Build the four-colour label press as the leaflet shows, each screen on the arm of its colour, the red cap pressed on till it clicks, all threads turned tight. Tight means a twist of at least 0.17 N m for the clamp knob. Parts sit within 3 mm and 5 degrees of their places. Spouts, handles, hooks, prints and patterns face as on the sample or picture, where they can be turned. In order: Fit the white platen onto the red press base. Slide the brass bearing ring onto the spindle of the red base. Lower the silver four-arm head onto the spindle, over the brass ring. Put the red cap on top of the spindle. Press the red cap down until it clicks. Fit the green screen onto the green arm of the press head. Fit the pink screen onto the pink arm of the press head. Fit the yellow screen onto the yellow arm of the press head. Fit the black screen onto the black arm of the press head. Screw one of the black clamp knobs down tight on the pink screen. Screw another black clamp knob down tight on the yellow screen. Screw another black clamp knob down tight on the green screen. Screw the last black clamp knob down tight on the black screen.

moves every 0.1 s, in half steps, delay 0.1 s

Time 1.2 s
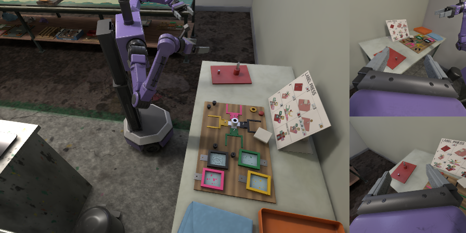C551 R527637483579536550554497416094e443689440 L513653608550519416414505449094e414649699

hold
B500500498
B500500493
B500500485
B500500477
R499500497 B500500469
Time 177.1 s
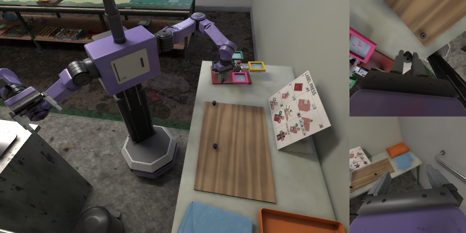C551 R387621352576536446443497418094e316673414 L564702489500600500410500456024e529644565

L556480561500454500500
L556484561500454500500
L556486561500454500500
L556488561500454500500
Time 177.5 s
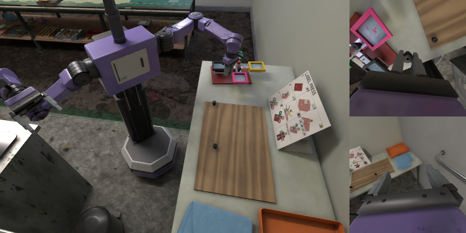C551 R387621352576536446443497418094e316673414 L574698500499600500426499433024e525644568

L556490561501454498500
L556494561503454499500
L556496561503454499500e499494504
L556498561500454500500
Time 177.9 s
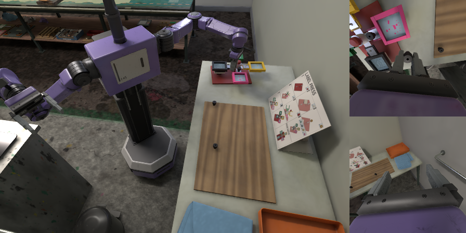C551 R387621352576536446443497418094e316673414 L584696511499600500448500415024e524645569

L556500561500456500500
L556502561501456498500
L556506561501454498500
L554508561501454498500
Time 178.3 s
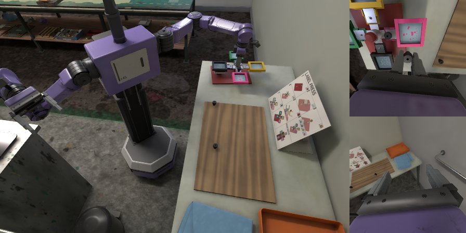C551 R387621352576536446443497418094e316673414 L593697522499600500473500404024e524644569

L554512561500454500500
L554514561500454500500
L556520561501454498500
L556524561501454498500
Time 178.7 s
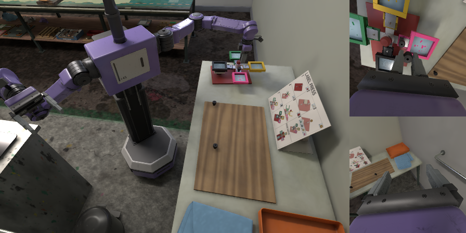C551 R387621352576536446443497418094e316673414 L603699533499600499501499400024e526645567

L556532561503456499500
L554540561503456499500
L547548552501462498500
L540554542501468498500
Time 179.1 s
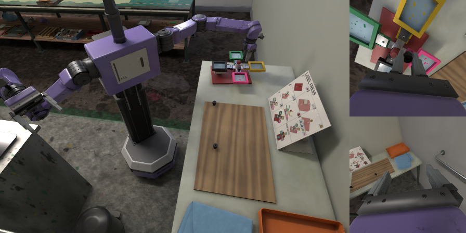C551 R387621352576536446443497418094e316673414 L613705544499600500528500404024e531646563

L526554529501478498500
L515548516501486498500
L506530507
L503514503
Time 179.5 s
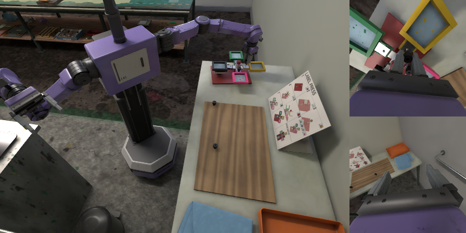C551 R387621352576536446443497418094e316673414 L617714549500600500541500409024e535647558

hold
L500500500
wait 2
L498504499
L498508499
L498512499
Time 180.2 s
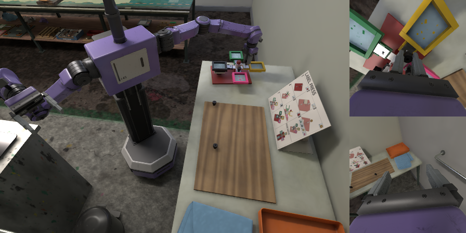C551 R387621352576536446443497418094e316673414 L618715549500600500541500409024e535647558

L500512500
L500512500
L500510500
L500510500
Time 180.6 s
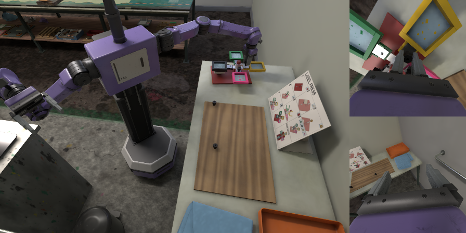C551 R387621352576536446443497418094e316673414 L617717549500600500541500409024e535647558

L500514500
hold
hold
hold
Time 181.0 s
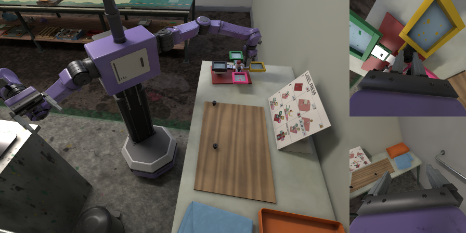C551 R387621352576536446443497418094e316673414 L617719549500600500541500409024e535648557

L501500498500542500500
L501500498500582500500
L501500498500612500500
L500500500500620500500
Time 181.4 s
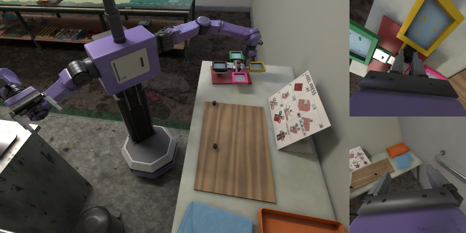C551 R387621352576536446443497418094e316673414 L617719549500600500522500402024e535648557

L500500500500622500500
L500500500500622500500
L500500500500620500500
L500500500500620500500
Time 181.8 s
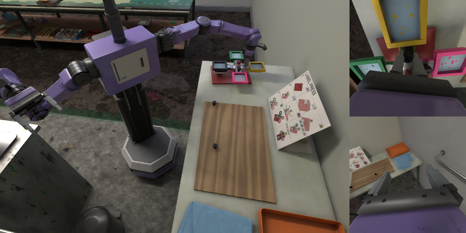C551 R387621352576536446443497418094e316673414 L617719549500600500451500413024e535647557

L500500500500622500500
L500500500500622500500
L500500500500622500500
L500500500500620500500
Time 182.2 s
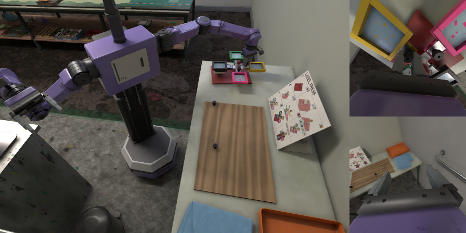C551 R387621352576536446443497418094e316673414 L617719548500600500405500469024e535647557

L502500501500620500500
L502500501500620500500
L502500501500622500500
L502500501500616500500e501492503
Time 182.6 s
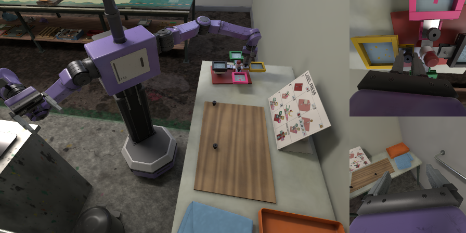C551 R387621352576536446443497418094e316673414 L617719549500600500408500540024e535647557

L502500501500582500500
hold
hold
hold
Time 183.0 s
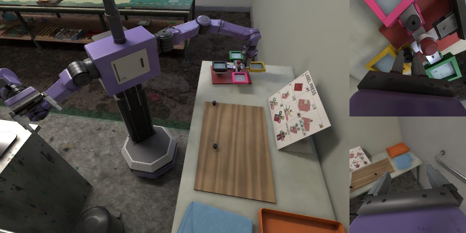C551 R387621352576536446443497418094e316673413 L617719549500600500442500581024e535646557

hold
L502500501500500500510
L502500501500500500507
hold
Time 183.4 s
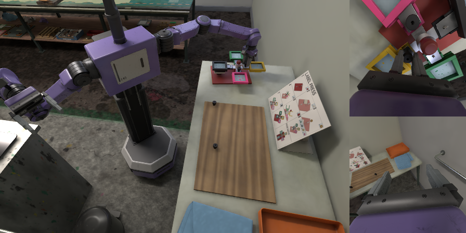C551 R387621352576536446443497418094e316673413 L617719549500600500443500582032e535646557

hold
L498500499500476500500
L498498499500434500500
L501500498500394500500
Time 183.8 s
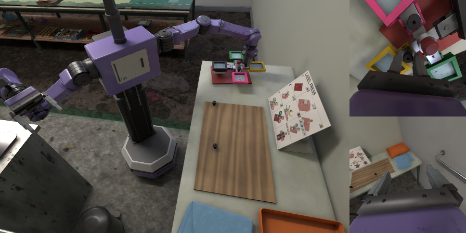C551 R387621352576536446443497418094e316673414 L617719549500600500437500578031e536646557

L503500499500374500500
L502500501500370500500
L500500500500370500500
L500498500500370500500
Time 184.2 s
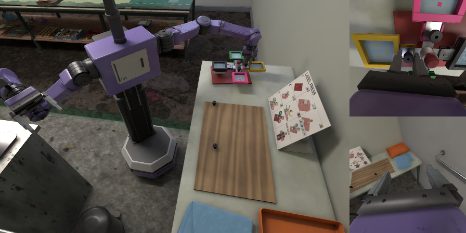C551 R387621352576536446443497418094e316673414 L617719549500600500401500515031e536647557

L500500500500370500500
L500500500500370500500
L500500500500370500500
L500500500500370500500
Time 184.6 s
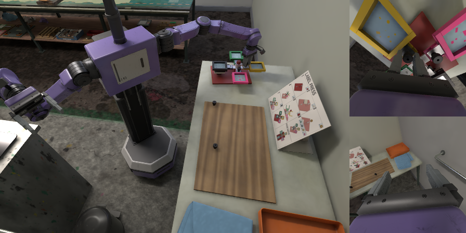C551 R387621352576536446443497418094e316673414 L617719548500600500420500440031e536647557

L499500502502370501500e500496500
L499498502502370501500
L499498502500370500500
L500500500500370500500
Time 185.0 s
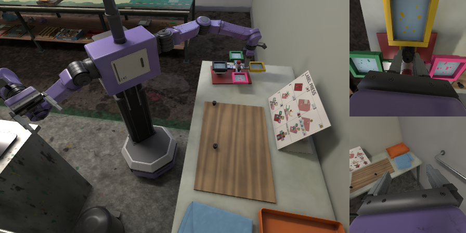C551 R387621352576536446443497418094e316673414 L617719549500600500486500401031e536647557

L500500500500370500500
L499500502500368500500
L500498500500368500500
L500500500500370500500
